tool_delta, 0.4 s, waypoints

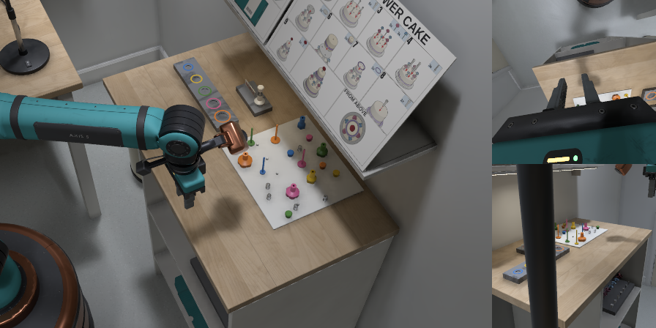R -84 1196 822, 0 100 -1, -48 0 87, 29. Camera 1415, 3 79 61, 100 -4 0

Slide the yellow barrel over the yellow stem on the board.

R349517570500486500501
